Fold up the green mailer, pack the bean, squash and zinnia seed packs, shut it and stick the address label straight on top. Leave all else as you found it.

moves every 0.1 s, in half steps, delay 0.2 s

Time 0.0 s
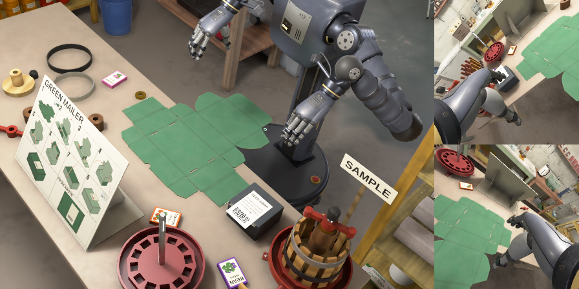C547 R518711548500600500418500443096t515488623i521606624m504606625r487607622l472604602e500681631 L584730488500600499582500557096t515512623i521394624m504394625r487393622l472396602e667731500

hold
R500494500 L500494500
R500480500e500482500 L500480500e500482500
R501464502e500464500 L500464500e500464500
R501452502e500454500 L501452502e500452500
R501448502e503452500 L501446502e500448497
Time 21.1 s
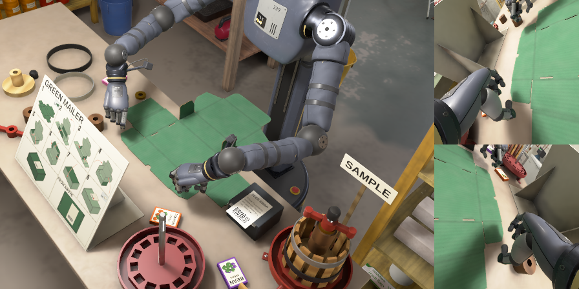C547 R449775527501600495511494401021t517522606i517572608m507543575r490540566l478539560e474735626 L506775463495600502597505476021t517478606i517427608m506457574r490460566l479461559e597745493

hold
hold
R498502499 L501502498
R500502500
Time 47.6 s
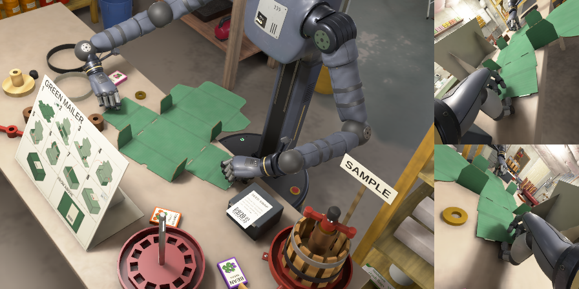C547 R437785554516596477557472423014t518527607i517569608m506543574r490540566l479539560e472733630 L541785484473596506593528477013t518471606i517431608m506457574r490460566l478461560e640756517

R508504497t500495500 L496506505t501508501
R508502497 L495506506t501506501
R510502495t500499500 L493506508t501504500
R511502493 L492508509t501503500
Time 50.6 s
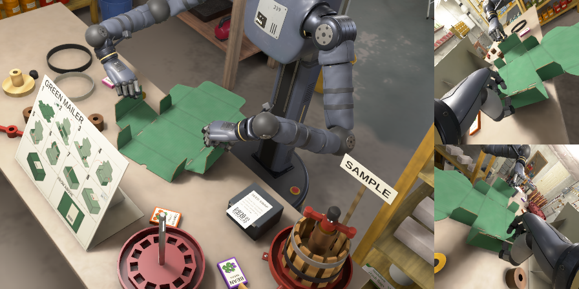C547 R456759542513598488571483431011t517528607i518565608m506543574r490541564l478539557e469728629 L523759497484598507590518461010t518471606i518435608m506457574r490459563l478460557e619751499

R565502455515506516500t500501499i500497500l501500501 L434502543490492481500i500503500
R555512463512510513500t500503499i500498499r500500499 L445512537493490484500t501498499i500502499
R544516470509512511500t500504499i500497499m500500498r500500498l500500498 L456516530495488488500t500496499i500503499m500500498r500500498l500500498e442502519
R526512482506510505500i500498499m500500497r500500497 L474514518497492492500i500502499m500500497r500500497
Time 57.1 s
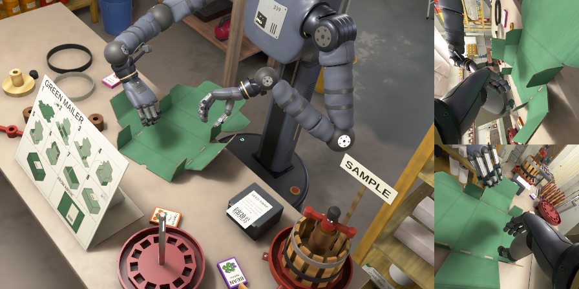C547 R472760522507600505572499431039t515520624i521575625m504575625r488576622l472578609e474723607 L522757519460565435586502449023t515472624i521436625m504432625r487433621l472431609e628758512

Lt500502501m500500501
Lt499505501
Lm500501500
hold
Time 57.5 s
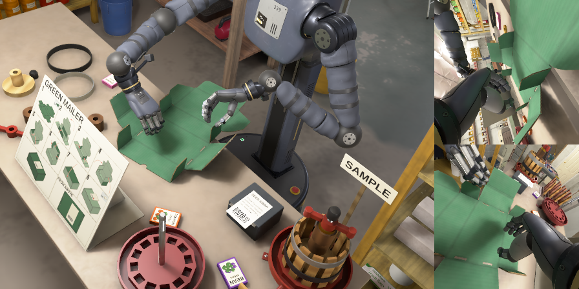C547 R474763518507599508572500431042t515518624i521575625m504575625r488576622l472578609e476723602 L524760522456556429585500447022t515470624i521435625m504432625r487433621l472431609e634759517

R501500498
L501500498
L501500498
hold
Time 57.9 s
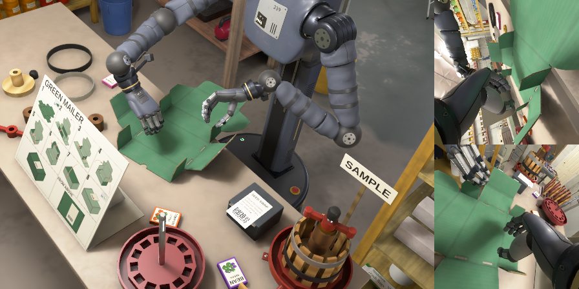C547 R474763518507599508572500431042t515518624i521575625m504575625r488576622l472578609e476723602 L524760522457556429585500447025t515473624i521434625m504433625r487433621l472431609e634759517

hold
Re495492503
Re486480507
Re479470509
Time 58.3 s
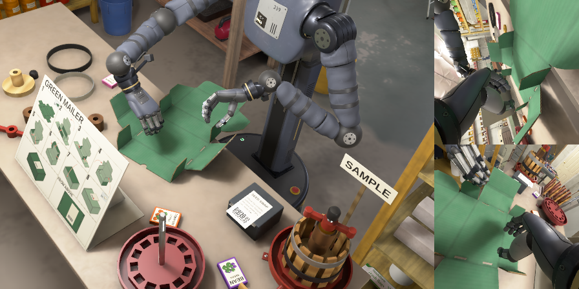C547 R474764518507599508572500431042t515518624i521575625m504575625r488576622l472578609e476723602 L524760522457556429585500447025t515473624i521434625m504433625r487433621l472431609e634759516

Re479466509
Re481464507
R500498500e483462504
Re486462504
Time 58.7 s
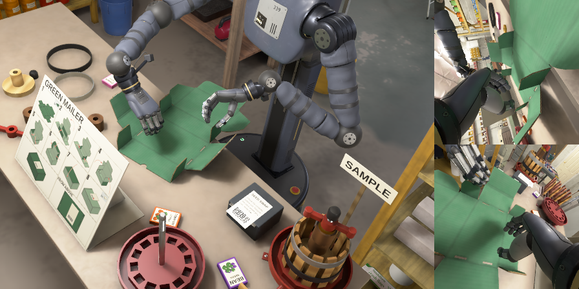C547 R474764518507599508572500431042t515518624i521576625m504575625r488576622l472578609e473717604 L524760522457556429585500447025t515473624i521434625m504433625r487433621l472431609e634759516

Re487462500
Re490464499 L500500500
Re493472499
hold
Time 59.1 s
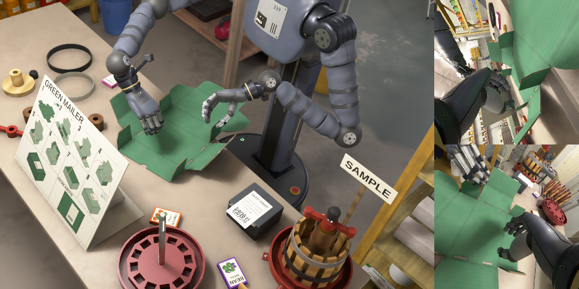C547 R474763518507599508572500431042t515518624i521576625m504575625r488576622l472578609e469709604 L524760522457556429585500447025t515473624i521434625m504433625r487433621l472431609e634759516

hold
hold
R493534502494498495500t500501500r500499500l500499500 L502514504t500499500i500499500r500502500l500502500
R486568504489496491500t500506500i500497500m500499500 L503530508t500493499i500501500m500501500
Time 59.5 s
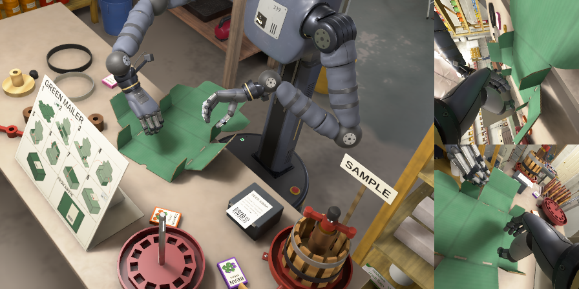C547 R474763518507599508572500431042t515518624i521576625m504575625r488576622l472578609e469705604 L524760522457556429585500447025t515473624i521434625m504433625r487433621l472431609e634759516

R485580505491496489500t500500501i501500500m500501500 L503538508t500498500m500502500
R486568504491498492500t500505500i500497500m500499500 L503538508t500494499i500502500m500501500
R493550502t500498500i500500501 L503536508t501488497i500506499m500503499
R498532499i499500500 L505534510t500499500i500499500m501500500
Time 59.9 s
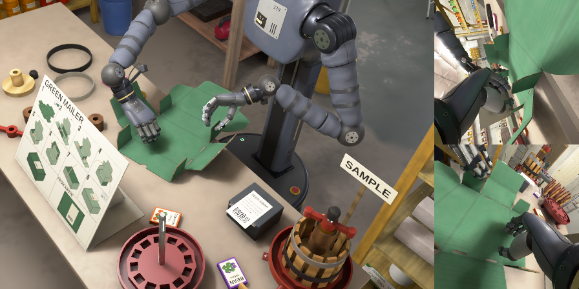C547 R471776519514599502574491433039t515521625i521574625m504575625r488575622l472577609e472713603 L525766523457556429585500447020t515469624i521434625m504435625r488435621l472433609e637759519

R500516500500500500500i500501500 L503520505t500505501i500499500m500500501
R500516503 Li500498501m500499501
Rt499497501 L497502497t500505501
Rt499496501 Lt500497501i500502501m500505500r500503500l500505500
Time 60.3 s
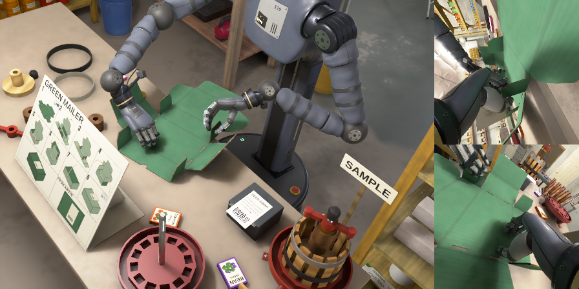C547 R471781519514599500573490433037t515522624i521574626m504574625r488575622l472577609e474717601 L526771525456556429585500447018t515468624i521435625m504435625r488435621l472433609e640759522

Lt500496500i500505500r500504500l500506500
Rt498495501 Lt500495500i500506500m500506500r500504500l500506500
Lt500494500i500506500m500506500r500504500l501506500
Rt498495501 Li500506500m500506500r500504500l501506500
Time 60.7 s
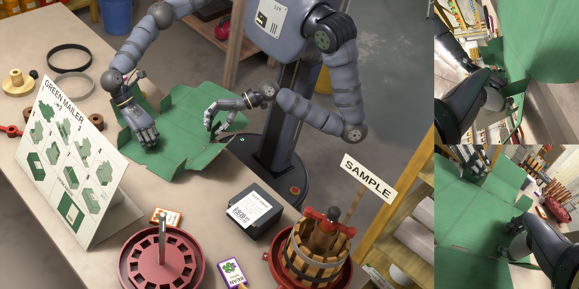C547 R471781519514599500573490433037t516522624i521574626m504574625r488575622l472577609e474717601 L525771525456556429585500447013t515467625i521438626m504439626r488438621l472438609e640759522

Rt498494501 Lt500495500i500506500m500506500r500504500l500506500
Lt500494500i500506500m500506500r500504500l500505500
Lt500495498i500503499m500502499r500507500l500505500
Rt498493501 Lt501483493i500508496m500504497r500508500
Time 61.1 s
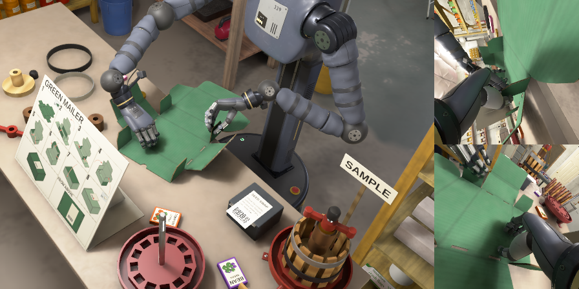C547 R471781519514599501573490433038t516521624i521574626m504574625r488575622l472577609e474717601 L526771525456556429585500447001t515462625i521445626m504446626r487442621l472445609e640759522

Lt503472486i499513493m500507495
Lt504470485i499515492m501508495
Rt497493501 Lt503472486i499516493m501510495r500502500l500501500
hold
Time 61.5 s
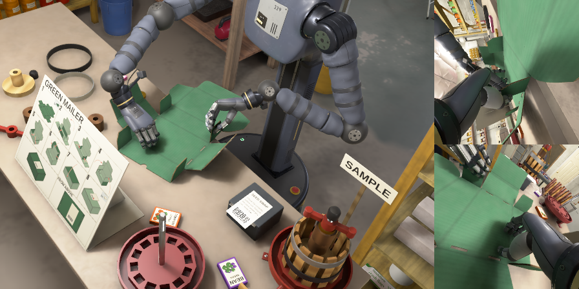C547 R471781518514599501574490433038t516521624i521574626m504574625r488575622l472577609e474717601 L526771525456556429585500447000t515459624i521446625m503446625r487450621l472449609e640759522

hold
Rt497492501
L498502499504500498500
L492500491515500492500
L489496482527500484500
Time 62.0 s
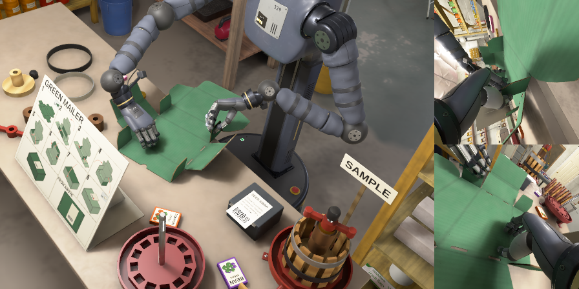C547 R471781518514599500573490433039t516521624i521574626m504574625r488575622l472577609e474717601 L525771525456556430585500447000t516459624i525447625m504446625r487452621l472450610e640759522

Rt497492501 L484496476531500479500t503473486i495516492
L482498474532500478500
L482498474534500479500
L482500474534498479500e459488465
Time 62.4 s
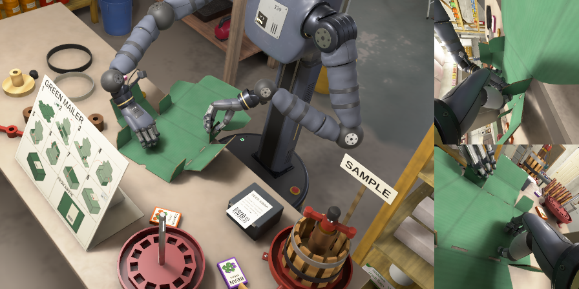C547 R471781518514599500574490433039t514520625i521574626m504574625r488575622l472577609e474717601 L524771522463573442585500447000t516459624i522447625m504446625r487452621l472450610e634758514

Rt499493500 L481502476534498479500e459490470
R497518503 L481506476535500477500e459488470
Rt500493500 L481510473535500477500
L481512473535498477500
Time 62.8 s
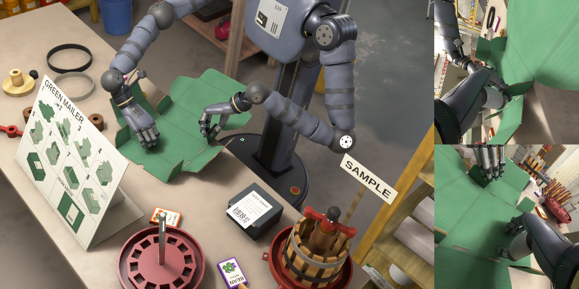C547 R471781518514599500574490433040t513519625i521574626m504574625r488575622l472577609e474717601 L521771519476589461585500447000t515459624i520447625m504446625r487452621l472450610e625755506

Rt501494501 L482516474535498477500
L483518477534498479500
L484520479534500479500
Rt502495501 L486524480535500477500
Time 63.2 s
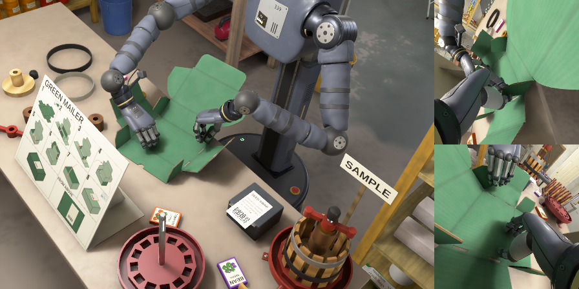C547 R471781518514599500574490433041t513518624i521574626m504574625r488575622l472577609e474717601 L519772515490598485585500447000t514459623i520447625m504446625r487452621l472450610e616752500

L487526481535498477500
L489528482535500477500
L490530484532500478500
Rt502495501 L492532488530500481500
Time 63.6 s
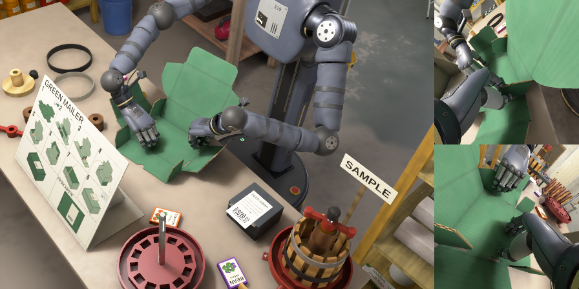C547 R471781518514599500574490433041t514519625i521574626m504574625r488575622l472577609e474717601 L516774511505599509585501447000t514458623i520447625m504445625r487452621l472450610e608751498

L494532492519500487500
L495528496
Rt501496500 L502514501501500496500t506474487i500515493m501512494
L505500507498500499500
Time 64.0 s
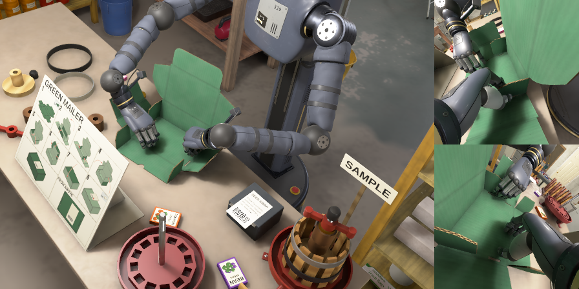C547 R471781518513599500574490433040t515519625i521574626m504574625r488575622l472577609e474717601 L515778509515595526585501447000t514458623i520447625m504445626r487452622l472450610e601750498

L507492511486500507500
Rt501496501 L510492513474500515500
L513490516469500518500
L513492519466500518500
